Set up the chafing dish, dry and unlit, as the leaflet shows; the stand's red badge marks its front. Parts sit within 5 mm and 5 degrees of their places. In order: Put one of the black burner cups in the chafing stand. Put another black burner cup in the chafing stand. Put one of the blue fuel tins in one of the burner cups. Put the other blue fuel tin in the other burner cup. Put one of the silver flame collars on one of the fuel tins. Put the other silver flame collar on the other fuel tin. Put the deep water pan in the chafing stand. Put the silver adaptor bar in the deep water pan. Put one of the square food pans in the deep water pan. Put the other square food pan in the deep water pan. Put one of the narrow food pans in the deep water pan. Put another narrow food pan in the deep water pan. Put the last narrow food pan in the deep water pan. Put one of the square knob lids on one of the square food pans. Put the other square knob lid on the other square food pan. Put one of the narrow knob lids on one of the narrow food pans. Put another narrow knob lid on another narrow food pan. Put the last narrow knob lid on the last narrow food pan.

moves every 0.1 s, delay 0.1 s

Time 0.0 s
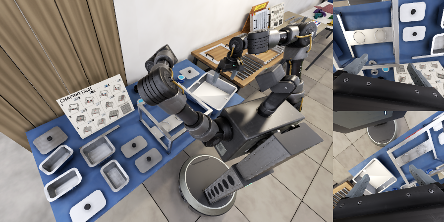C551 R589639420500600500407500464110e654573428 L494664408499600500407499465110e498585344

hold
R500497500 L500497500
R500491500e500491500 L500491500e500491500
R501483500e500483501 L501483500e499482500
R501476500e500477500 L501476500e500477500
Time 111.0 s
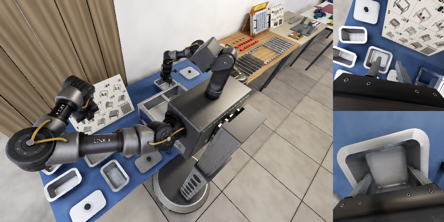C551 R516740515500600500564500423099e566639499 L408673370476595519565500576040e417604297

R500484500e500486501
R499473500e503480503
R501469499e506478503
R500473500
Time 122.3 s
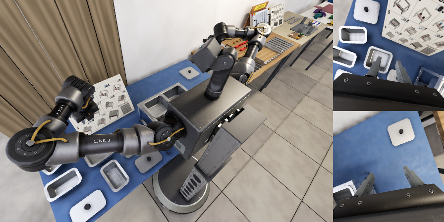C551 R578674511485595527587500550080e648602487 L408673370476595519565500576040e417604297

B492500500
B480500500
B465500500
B453500500
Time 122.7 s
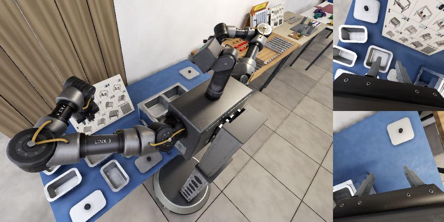C551 R580674509485595526587500550080e651602485 L410674368477595519565501576040e419604295

B443500500
B440500500
B439500499
B443500499
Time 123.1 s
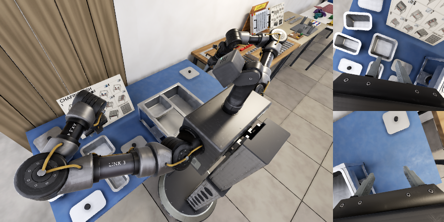C551 R595674491485595527587500550080e665602467 L425673350476595520565500576040e434604278

B450500500
B462500500
B475500500
hold
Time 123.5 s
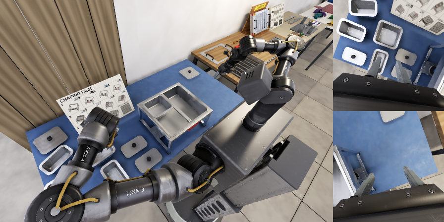C551 R609673474485595527587500549080e678602451 L439673333476595520565500576040e447604262

hold
hold
hold
hold
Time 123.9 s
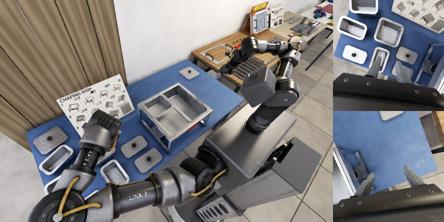C551 R610674473485595527587500550080e680602449 L439674332477595519565501576040e449604260

hold
hold
hold
hold
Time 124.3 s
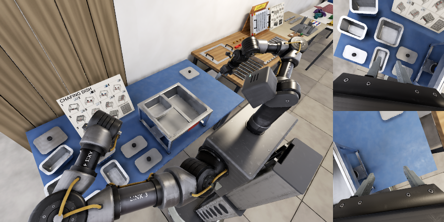C551 R610674473485595527587500549080e680602449 L440673332476595520565500576040e449604260

hold
L500501499500499500534
L496507502499494499500
L489516507499487497500
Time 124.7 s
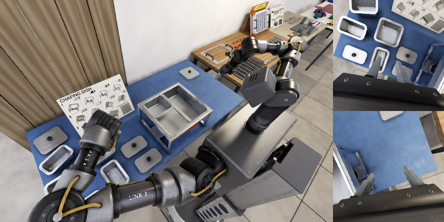C551 R610674473485595527587500549080e680602449 L440674332476595519565500576040e449604260

L482527512498478496500
L477536515497470494500
L474540517497466494500
L473543518498464493500e490510545
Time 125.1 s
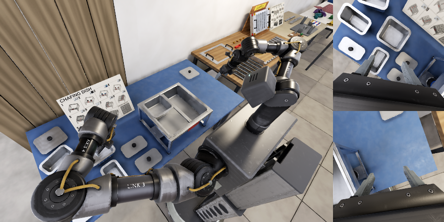C551 R610674473485595527587500549080e680602449 L433684336478597510540500592074e445605271

L473543518500464493500e492514542
L473543518501464493500
L474543519502464493500
L474542520502465493500
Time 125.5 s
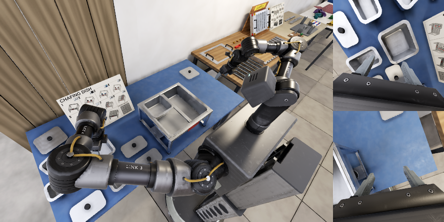C551 R610674473485595527587500549080e680602449 L422702343487599498490500599074e442611289

L475540519503466493500
L477537519504469494500
L483527514504476496500
L489517509503484498500
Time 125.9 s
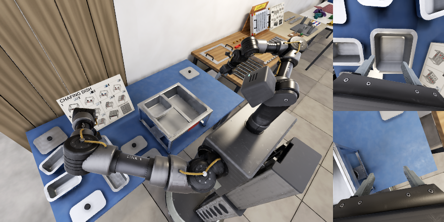C551 R610674473485595527587500549080e680602449 L412718351498600498445501583074e440623304

L494508505502492500500
hold
hold
hold
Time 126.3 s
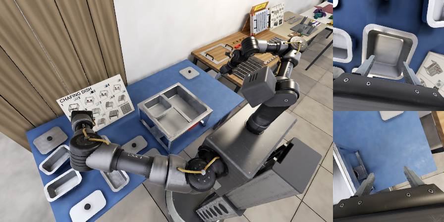C551 R610674473485595527587500549080e680602449 L409723353500600500433500574074e440628307

hold
L501509499500499500500
L503520498
L503531498500499500500
L501535499
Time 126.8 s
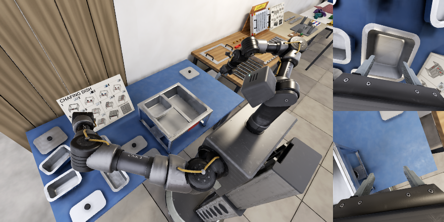C551 R610674473485595527587500549080e680602449 L409727353500600500432500574074e440630307

L500530500e502516507
L500521500500500500536
L501510500
L501504500
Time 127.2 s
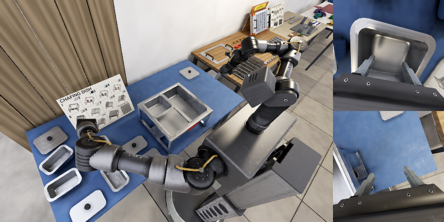C551 R610674473485595527587500549080e680602449 L410739353500600500432500573074e441637310

hold
hold
hold
hold
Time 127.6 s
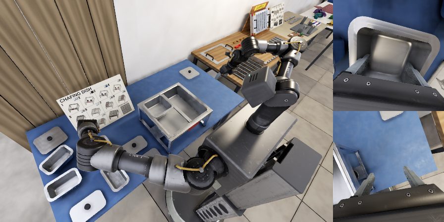C551 R610674473485595527587500549080e680602449 L410740353500600500432500573099e441638310

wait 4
L500491500
L500480500
L500468500
L500463499
L500467499
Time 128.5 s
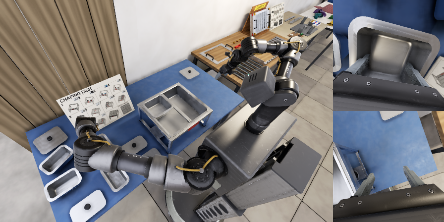C551 R610674473485595527587500549080e680602449 L410733353500600500432500573099e440634308

L500477500
L500489500
L500496500
hold
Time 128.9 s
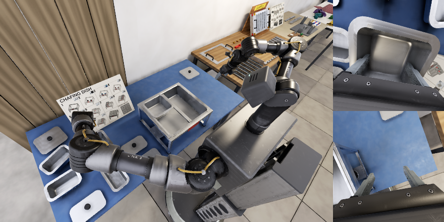C551 R610674473485595527587500549080e680602449 L410724353500600500432500573099e440628306

hold
hold
hold
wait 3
L508493503500507500500
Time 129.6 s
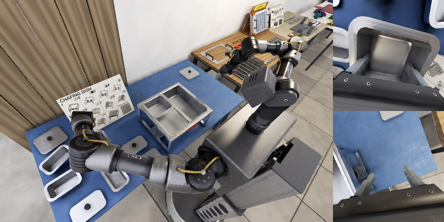C551 R610674473485595527587500549080e680602449 L410724353500600500432500573099e440628306

L517487507500515500500
L527478512500524500500
L535474514500531500500e503475501
L539471517500536500500
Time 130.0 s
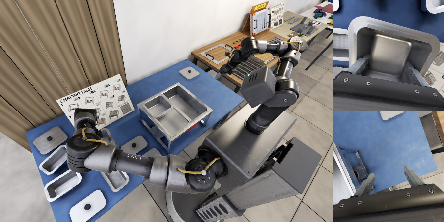C551 R610674473485595527587500549080e680602449 L416719355500600500448500585099e440624305

L541471517500537500500
L542471518500538500500
L542472518500538499500
L542471518499538499500
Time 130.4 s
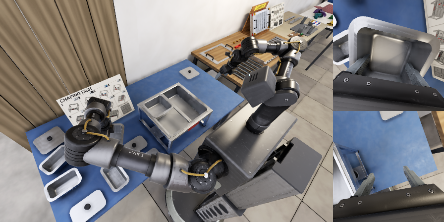C551 R610674473485595527587500549080e680601449 L432708363499600500498500600099e442614307

L542471517499538500500e512473517
L542471518500538500500
L542471518500538499500
L542472518500537499500
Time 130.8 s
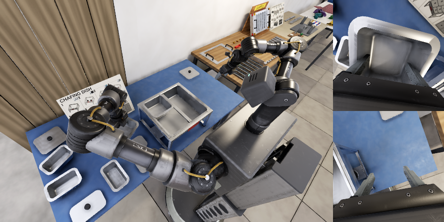C551 R610674473485595527587500549080e680602449 L449696370499600500551500586099e447603314

L542474517500538500500
L542479517500538500500e518478521
L541484518500537500500e519481523
L542490518500537499500e519486525
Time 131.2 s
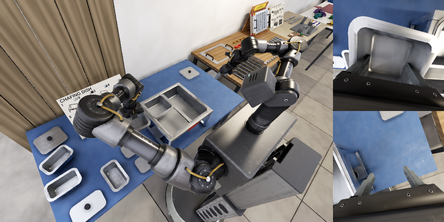C551 R610674473485595527587500549080e680601449 L467686378500600500589500546099e453594322

L542494518500538499500
L541496518500538499500
L540497517500537500500
L542497517500538500500
